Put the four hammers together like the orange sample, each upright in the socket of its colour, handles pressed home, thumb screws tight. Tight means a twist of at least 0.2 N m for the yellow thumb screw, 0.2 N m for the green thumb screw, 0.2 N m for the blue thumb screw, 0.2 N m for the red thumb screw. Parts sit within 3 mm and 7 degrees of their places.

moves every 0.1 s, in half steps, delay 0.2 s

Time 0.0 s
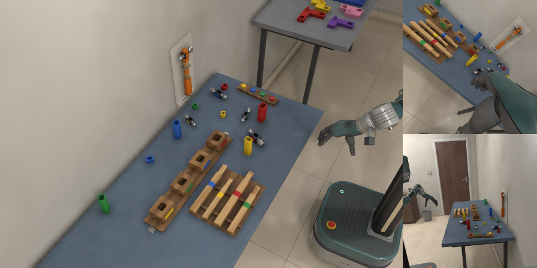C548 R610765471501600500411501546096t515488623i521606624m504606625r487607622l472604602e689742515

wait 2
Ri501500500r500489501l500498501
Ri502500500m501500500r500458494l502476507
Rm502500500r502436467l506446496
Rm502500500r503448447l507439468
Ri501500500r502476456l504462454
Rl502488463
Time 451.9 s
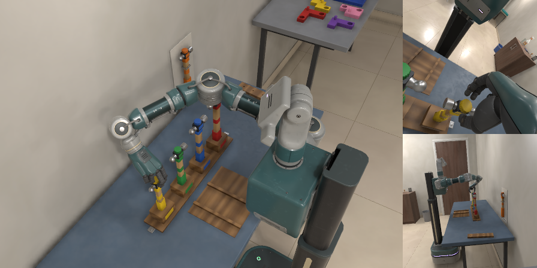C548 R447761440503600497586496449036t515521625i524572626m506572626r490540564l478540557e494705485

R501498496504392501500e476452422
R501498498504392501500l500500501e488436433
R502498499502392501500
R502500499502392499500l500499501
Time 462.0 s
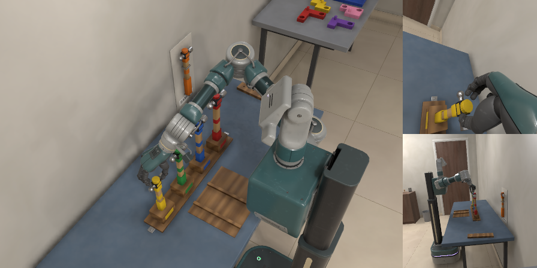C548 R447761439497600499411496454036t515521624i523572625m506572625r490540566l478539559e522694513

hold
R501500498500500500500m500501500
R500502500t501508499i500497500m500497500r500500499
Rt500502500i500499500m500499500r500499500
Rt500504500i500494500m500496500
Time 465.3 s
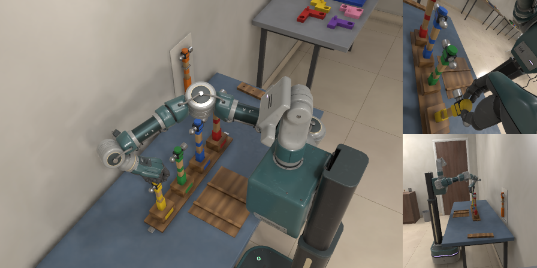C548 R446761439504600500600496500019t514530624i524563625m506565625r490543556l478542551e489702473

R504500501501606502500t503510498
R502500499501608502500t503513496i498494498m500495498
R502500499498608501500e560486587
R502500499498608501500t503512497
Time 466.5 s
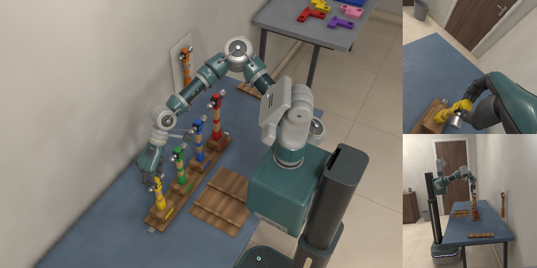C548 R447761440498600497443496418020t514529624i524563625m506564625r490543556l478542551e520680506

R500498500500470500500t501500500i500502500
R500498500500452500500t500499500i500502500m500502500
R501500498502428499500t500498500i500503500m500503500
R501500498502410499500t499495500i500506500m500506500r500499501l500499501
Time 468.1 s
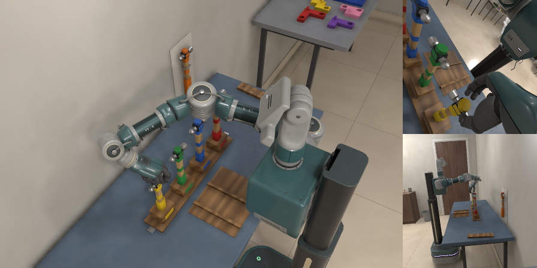C548 R447761439504600500599496517036t515521625i524572625m506572625r490540566l478539560e489700471

R502500499502398499500e505482496
R502500499502402499500e504502515
R502500499500418500500e504508524
R502498499500440500500
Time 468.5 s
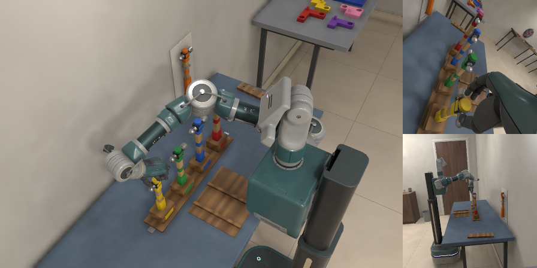C548 R447761439503600503562496578036t515521625i524572625m506572625r490540566l478539560e489695469

R501498498501468502500
hold
R501500498500500500500
R502500499
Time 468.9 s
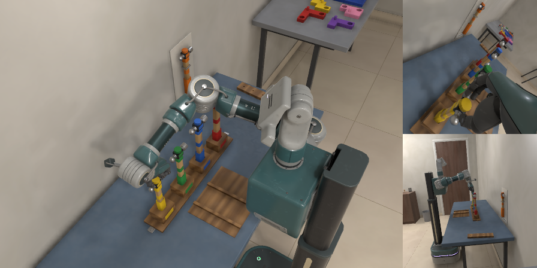C548 R447761439501600504537496593036t515521625i524572625m506572625r490540566l478539560e490694471

Rt500502500i500498500m500498500
R500502500t500506499m500498499l501500499e497516505
R498502501t500503500m500498500l501500500e497518505
R498502501t500507500i500493500m500493500e499510502
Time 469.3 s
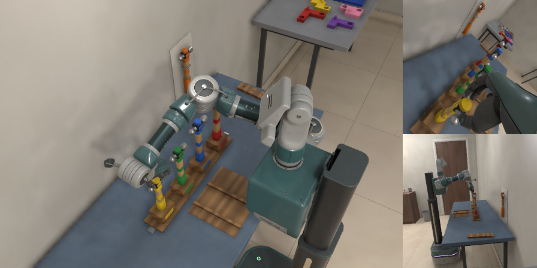C548 R447761439502600504538496593033t515523624i524571625m506571625r490540566l479539560e490695472

Rt500503500i500490500m500490500e500502500
Rt500504500i500495500m500495500
Rt500501500i500497500m500499500
R501500498500498500500t502519495i498494498m500494497r500500499l500500499
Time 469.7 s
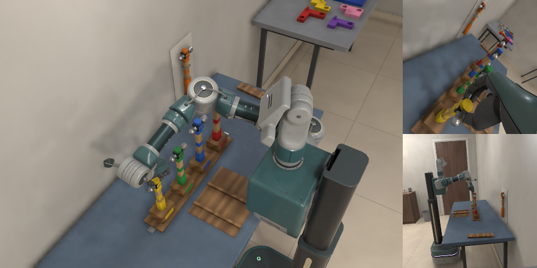C548 R446761440502600504538496592022t515527625i524563626m506564626r490540566l479539560e490696472

Rt504534486i497485494m499485493r500500497l500500497
Rt504537483i497483493m499482491
R502500499500504500500t502527489i498487495m500486494r500500497l501500497
R502498499500516500500t502524491i498488496r500500497l501501497
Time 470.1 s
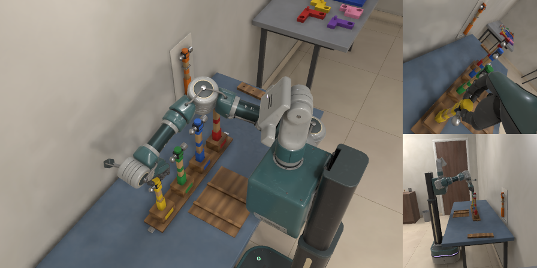C548 R446761440502600504537496593018t516531624i523563625m505564625r490540563l479539557e490696472

R502498499500534500500t502523491m500487494e496496485
R502500499500560500500t502522492i499489497m499488495r500500497l500500498e495488474
R500500500501584502500t501521492i499490497r500500497l500500498e493494473
R499498498501594502500t501520493m500489496l500500498e493506481
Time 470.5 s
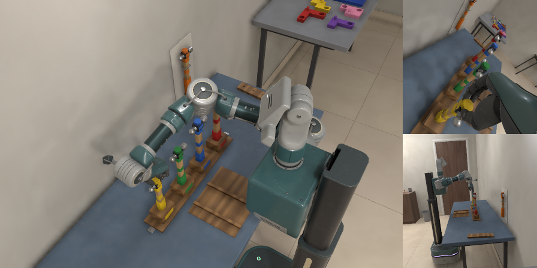C548 R446761440503600503565496576018t515530624i524563625m505564625r490540560l479540554e489695469

R500498500498596501500i498491497r500501498l500501498
R502498499498596501500t502522492i498490497m500488495
R502500501498596501500t501520493i498491497m500488495l500501499e504550543
R502498501499596502500t501519494m500489495r499501499l500501499e508558560
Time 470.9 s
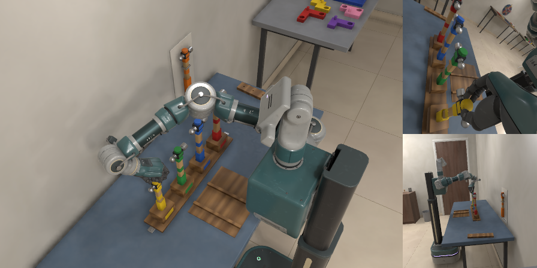C548 R446761440504600501599496516018t515531624i524563625m506565625r491541557l479541552e488698469

R502498501498596501500e519550567
R502500501500596500500r499501499
R502498501500596500500t502521493m500488495r500502499
R502498499501586502500t503522492
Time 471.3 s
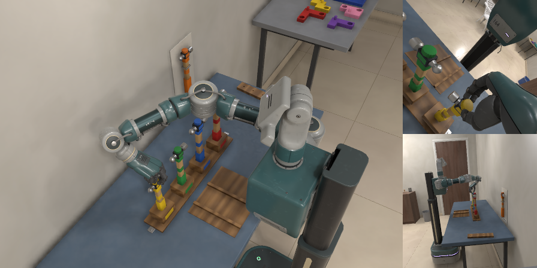C548 R446761440504600498586496449019t514530624i524562625m506565625r490542556l478542551e492707482

R502498499500572500500t504526490i498489496m500486494
R502498499498560501500t504524491i498490496
R501498498498550501500t505526490i498489496
R501498498501530502500t506529488i498488495m499483492
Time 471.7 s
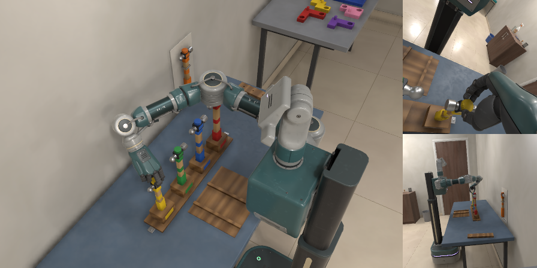C548 R446761440503600497554496416018t513530624i524562625m507565625r490543556l478542551e500707496

Rt507531487i498487495m498482492
R499498498t508530487
Ri497488496
R499498498500504500500
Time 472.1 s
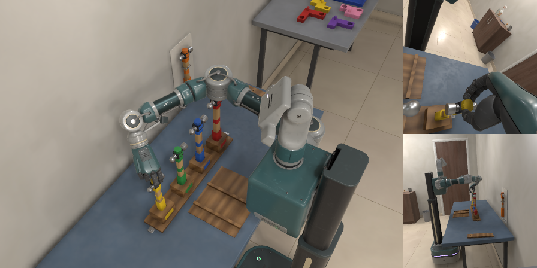C548 R446761440502600497543496410017t512531624i524561624m505565625r490543556l478542551e503707499

R501498498500520500500t508528488m501483492
R501498498500540500500
R501498498500550500500t507527489
R502498499498552501500
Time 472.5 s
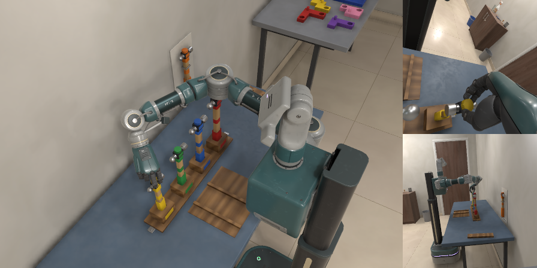C548 R446761440501600496525496403018t513531623i524562625m506565625r490543556l478542551e506706502

R502498499499552502500t508526490i498488496m499484493
R502498499501552502500
R501498498500552500500t510525490i498489496
R499498496500548500500
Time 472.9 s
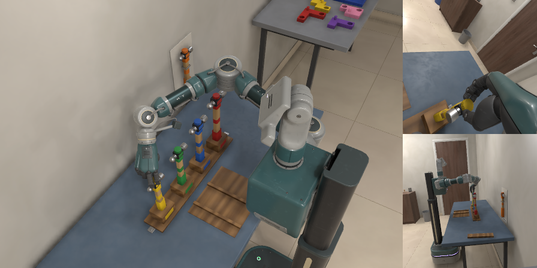C548 R447762440500600496488496401017t511531623i525562625m506566625r490543556l478542551e514702509

R499498498500530500500t511524491
Rt512524491
hold
R499496498501502502500
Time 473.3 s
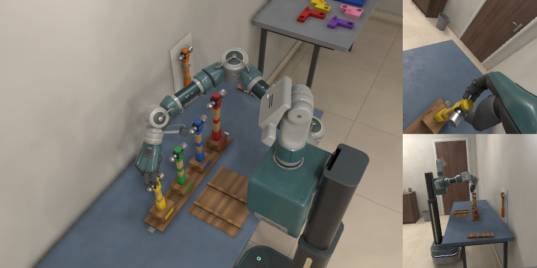C548 R447762440499600496471496404017t511531623i525562625m506565625r490543556l478542551e517698511

hold
hold
R499498498500474500500t513524491
R499498498502448499500t510518494i497492497m500488495
R499498496502442499500t502506498i499497499m500496498
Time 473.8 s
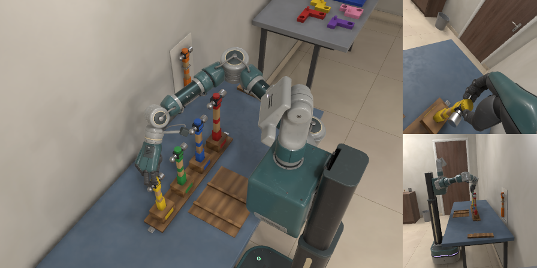C548 R447761441499600496473496404017t512531623i525562625m506565625r490543556l478542551e516700511

R501498496500450500500t496500500i500499500m500501500
R501496496500468500500t495499500i500499500m500503501
R501494498501484498500m500502500
R501484498t498500499i500501499m500502500
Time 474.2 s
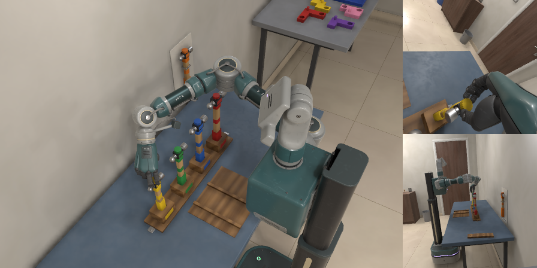C548 R446761440500600496511496401021t515529624i525564625m506566625r490543556l478542551e510705506

R501470496500500500500t499496499i500504499m500505499
R501446496t501489500i500512500m500510500r500499502l501498503
R503428497t502485501i499516501m500514500r500498506l501498505
R501422498t503485501i499516501m500514500r500498505l500499504
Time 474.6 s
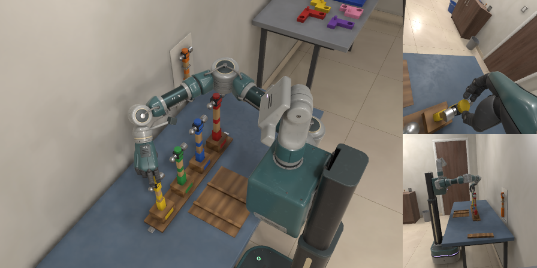C548 R446757440500600496515496401027t511526623i525566624m506570625r490543556l478542551e509702505

R501428498m501508500r500497504l500499502
R501446496r500498503l500500502
R501466496t501498500r500499503
R501484498l500500502
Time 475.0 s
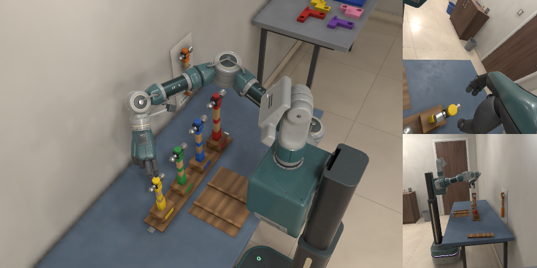C548 R446740440500600496514496401059t514510624i524584626m506584625r490539562l478539556e510695504

Rl500500502
Rr500501501
Rr500501501
Rr500501501l501500501
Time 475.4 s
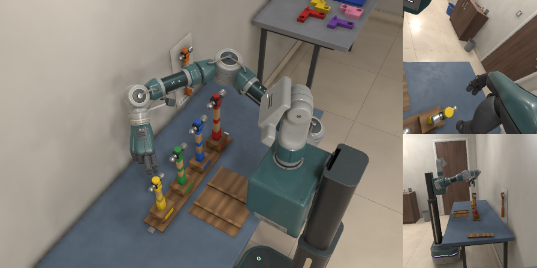C548 R446738441501600496515496401060t515509624i524584626m507584625r490539564l478539558e510694504

Rr500500501
R501502496
hold
hold
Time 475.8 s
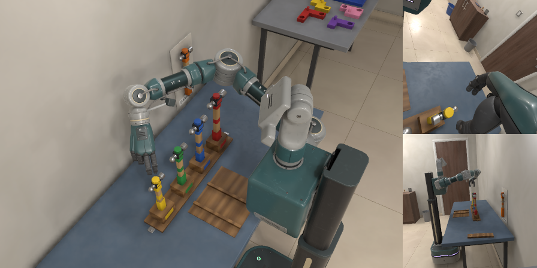C548 R446738440501600496514496401060t515509624i524584626m507584625r490540566l479539559e510694504

hold
hold
hold
hold
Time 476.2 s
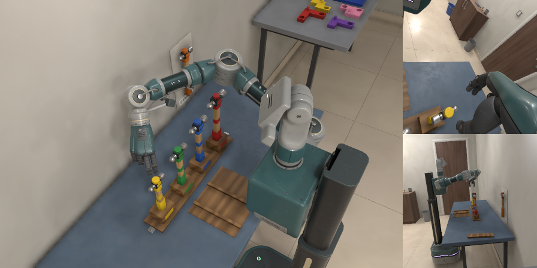C548 R446738440501600496514496401060t515509624i524584626m507584625r490540566l479539559e510694504

hold
hold
hold
hold
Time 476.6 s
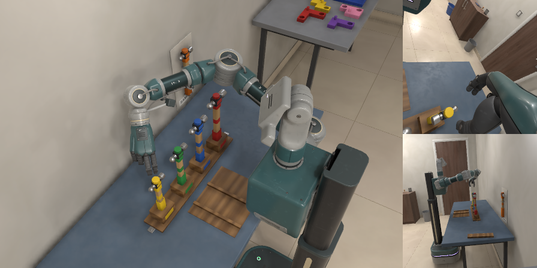C548 R446738440501600496515496401060t515509624i524584626m507584625r490540566l479539559e510694504

hold
hold
hold
hold
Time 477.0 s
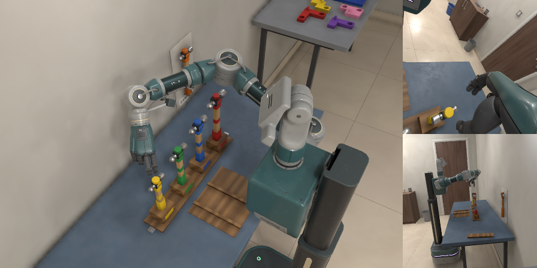C548 R446738440501600496515496401060t515509624i524584626m507584625r490540566l479539559e510694504

hold
hold
hold
hold
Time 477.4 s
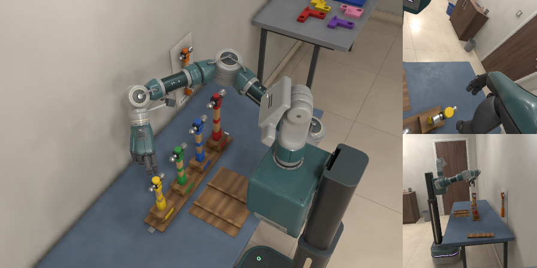C548 R446738440501600496515496401060t515509624i524584626m507584625r490540566l479539559e510694504

hold
hold
hold
hold
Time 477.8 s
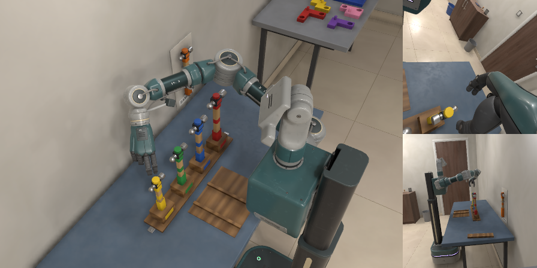C548 R446738440501600496515496401060t515509624i524584626m507584625r490540566l479539559e510694504

hold
hold
hold
hold
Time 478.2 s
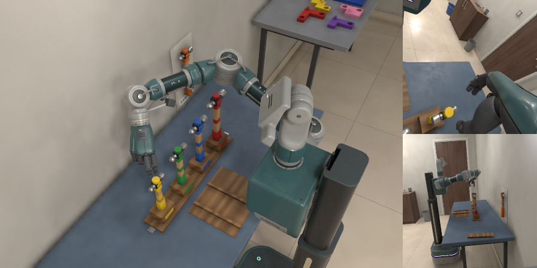C548 R446738440501600496515496401060t515509624i524584626m507584625r490540566l479539559e510694504

done
